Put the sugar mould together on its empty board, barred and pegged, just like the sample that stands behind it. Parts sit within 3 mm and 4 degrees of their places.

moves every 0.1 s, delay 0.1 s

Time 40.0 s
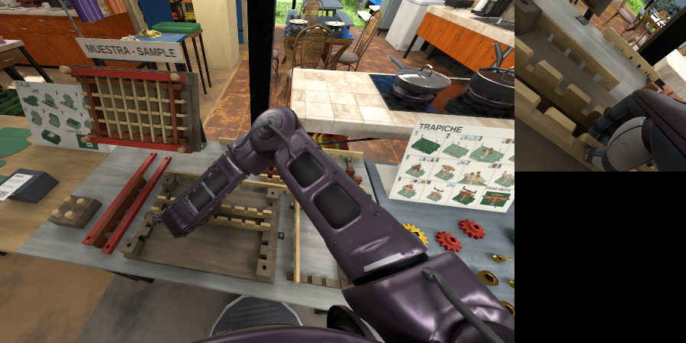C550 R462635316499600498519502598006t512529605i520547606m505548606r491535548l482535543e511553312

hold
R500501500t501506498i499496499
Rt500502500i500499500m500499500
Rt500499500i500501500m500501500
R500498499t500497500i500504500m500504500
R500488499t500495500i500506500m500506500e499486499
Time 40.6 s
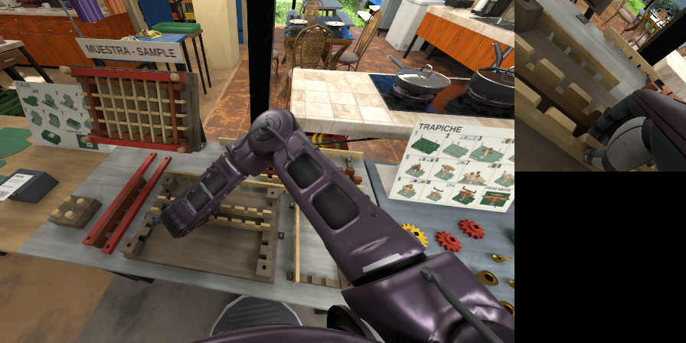C550 R461635316500600498519502598008t512528605i520548606m505548606r491535548l482535543e510553312

R502477501t500491500i500511500m500510500r500499503l500500502e502478500
R513474508t500494500i500508500m500507500l500498504e517476505
R527478518l500499503e532484510
R538489525t501500500r500500502e541485511
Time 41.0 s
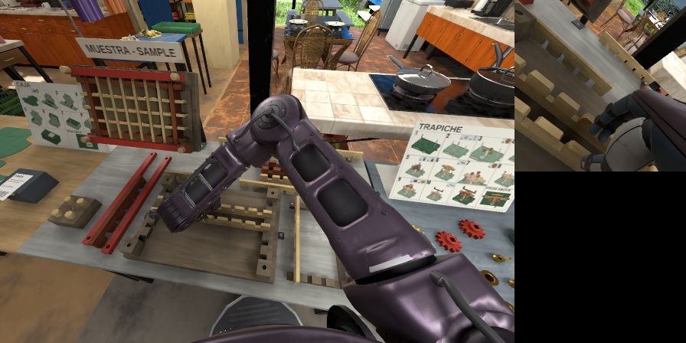C550 R465627318500600498519502598025t512520605i520558606m505558606r491535551l482534546e517544314

R543496529500499500500l500500501e538482507
R545500530r500500502e539485505
R544500528l500500501e545495505
R545500529r500500502l501500501
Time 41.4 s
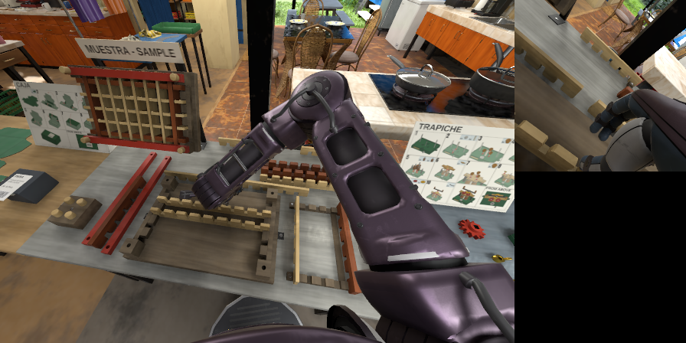C550 R480625329499600498518502598025t513520605i520558606m505558605r491535552l481534547e529539316

R545501529501499500500l501500501
R545501530r500500502
R544500529l500500501e547508495
R544500529e552515492
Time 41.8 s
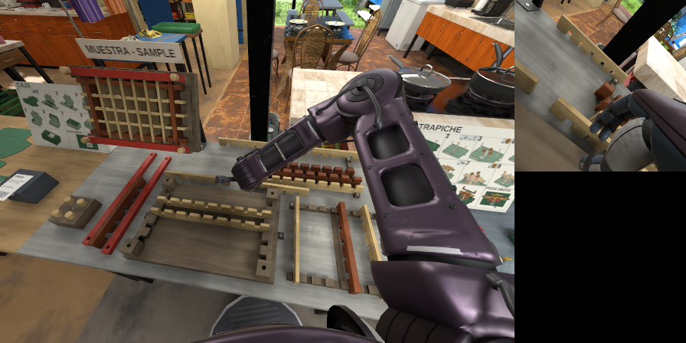C550 R501626343499600498517502598025t513520605i520558606m505558605r491534554l482534549e554540316

R544500529501499499500r500499501e551520489
R544500529e548522486
R544500529e540517485
R545501529e531508486
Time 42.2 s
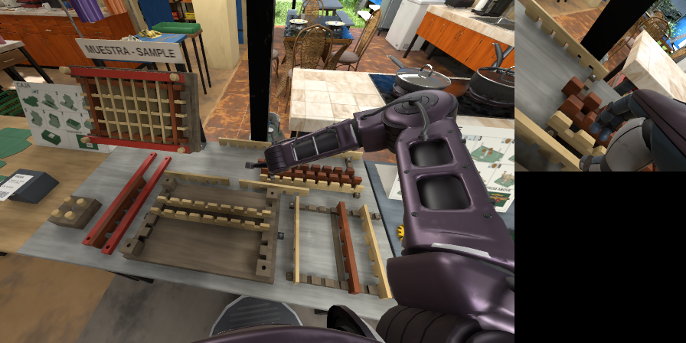C550 R517626354500600499516501599025t513520605i520558606m505558605r491534556l482534549e569547312

R544500529501499500500e527507486
R544500530e522509488
R544501529
R540504526
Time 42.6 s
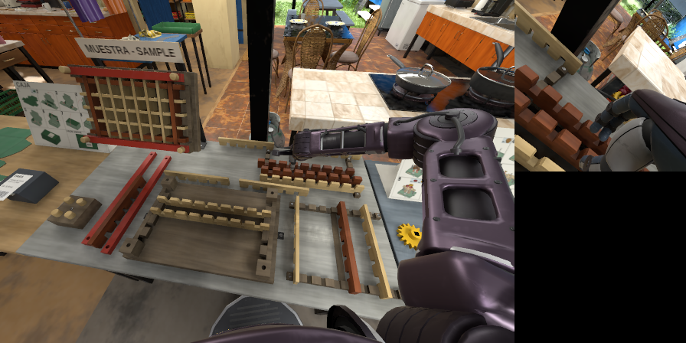C550 R538626368500600499515501599025t513520605i520558606m505558605r491533556l482534549e582550306

R534510522501500500500
R522518515
R510521507
R502514501
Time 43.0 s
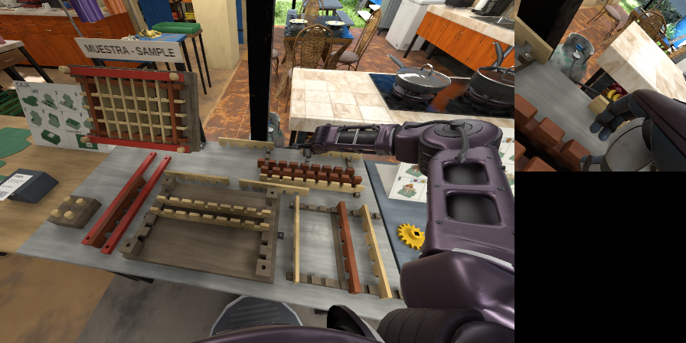C550 R551631376500600499515501599025t513520605i520558606m505558605r491533556l482534549e582555305

R499505499
hold
hold
hold
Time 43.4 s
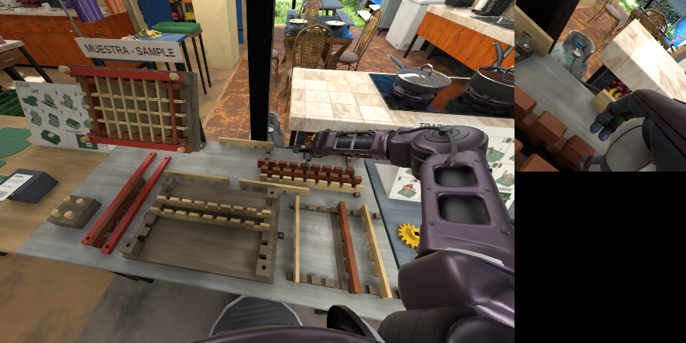C550 R551634377500600500515500599025t513520605i520558606m505558605r491533556l482534549e582556305

hold
hold
R498499499
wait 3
R499506499500499500500
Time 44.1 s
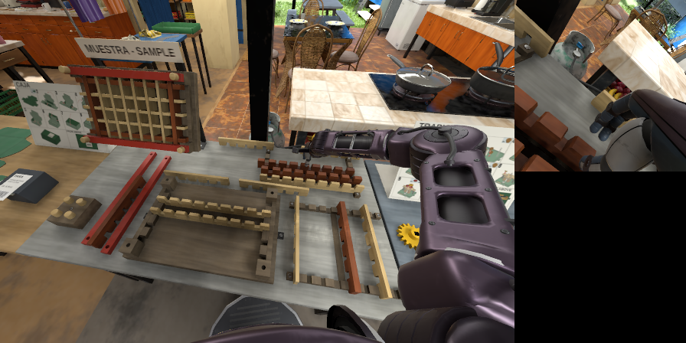C550 R551634377500600500515500599025t513520605i520558606m505558605r491533556l482534549e582556305

R499512499
R499513499
R499510499
hold
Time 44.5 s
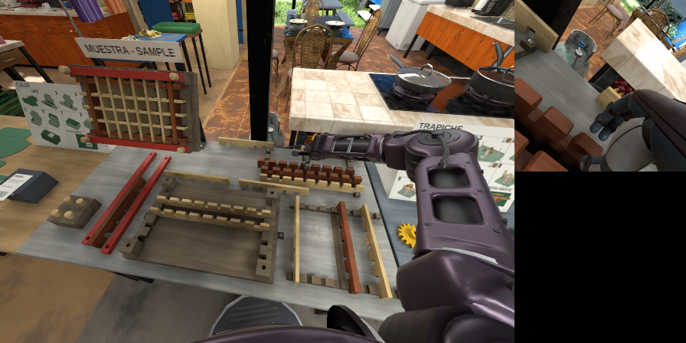C550 R551638377500600500514500599025t513520605i520558606m505558605r491533556l482534549e581559306

R498501499
hold
hold
hold
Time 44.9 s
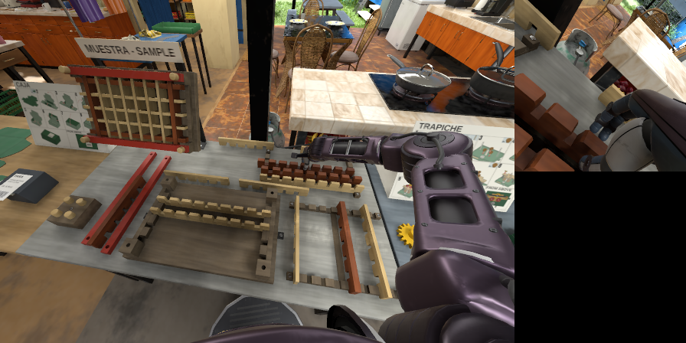C550 R551640377500600500514500599025t513520605i520558606m505558605r491533556l482534549e580560306

Rt500506500i500493500m500494500l501499501
hold
Rt500506500i500493500m500494500
Rt500506500i500493500m500494500
Rt500501499i500498499m500494499
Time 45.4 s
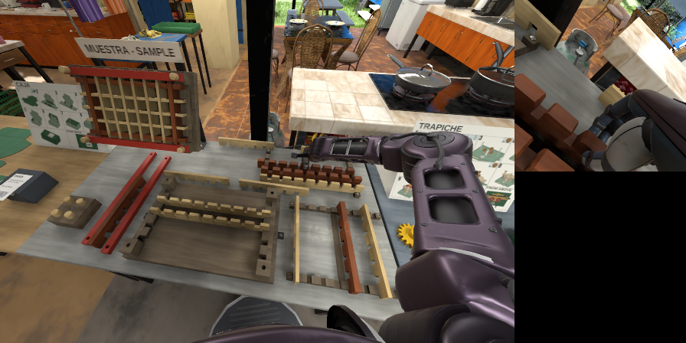C550 R551639377500600500514500599014t513525605i520552606m505552606r491533556l482533550e580560306

Rt500505499i499497499m500498499
Rt501510497i499496498m500498498r500500498l500500498
Rt501513496i499495498m499498498
R500492499i499494498m499495498r500500497e500493501
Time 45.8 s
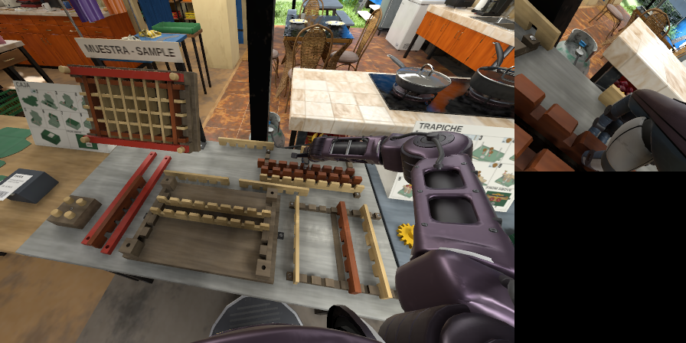C550 R551640377500600500514500599012t513526605i520551606m506551605r491533555l482533549e580560306

R500480499l501500498
R499467499t501510497r500500497
R498458498i499493498l501500498
R490458494
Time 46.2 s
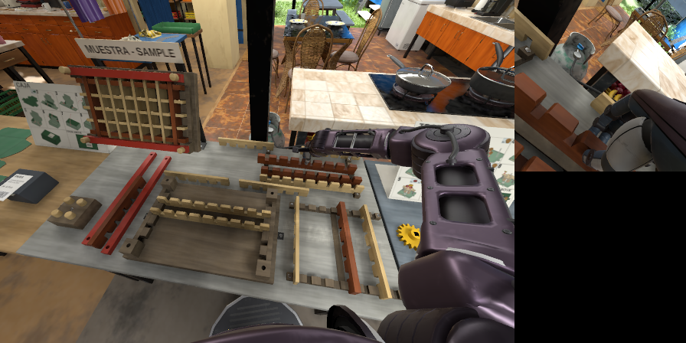C550 R551631377500600500514500599012t513527605i520551606m505551605r492533552l483533547e582556305

R476464488r500500498l500500498e500478499
R462476482
R454487478
R450495475r500501498l500501499
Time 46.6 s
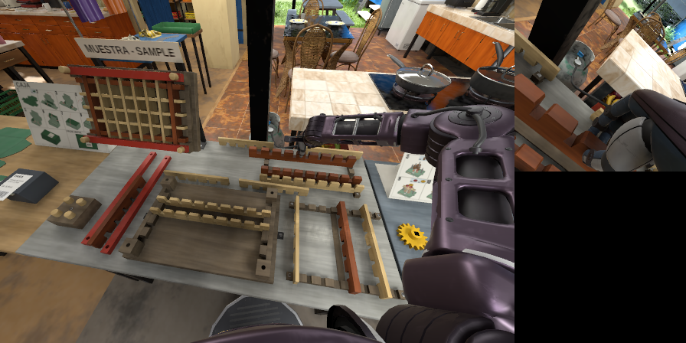C550 R537618370500600500514500599012t513527605i521551606m505551605r492533550l482533545e581546306

R449498474e477497513
R449500475e473497514
R449499475e471500514
R449499475500500501500m500495498r500501499l500501499e469500513
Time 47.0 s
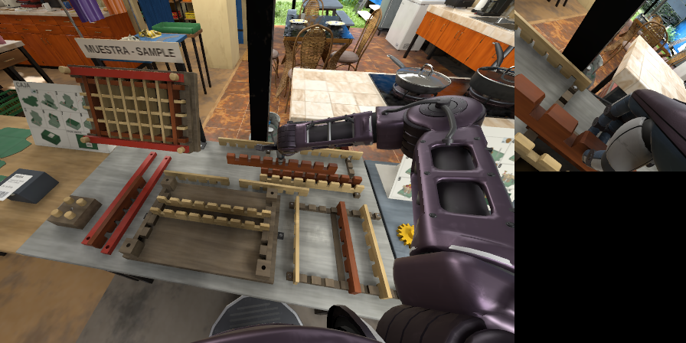C550 R519618362500600500514500599012t513527605i521551606m505551605r492534549l482534544e573546310

R449499475
R450499475e459497512
R450499474e453491510
R450499475e447484507
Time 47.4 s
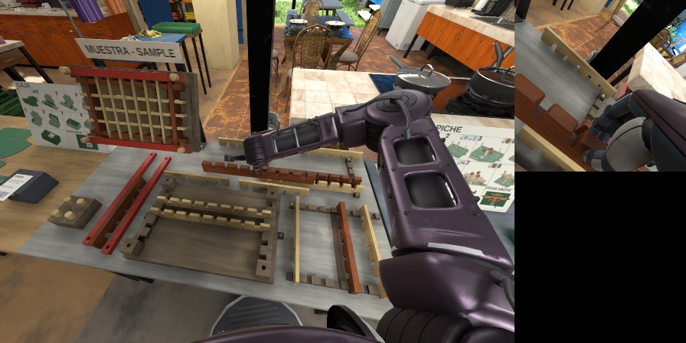C550 R496618350499600500515500599012t513527605i521551606m505551605r492535548l482535543e554545316

R450499475e443480502
R450498475r500501499e446487499
R450499475e452499497
R454502477e457506496
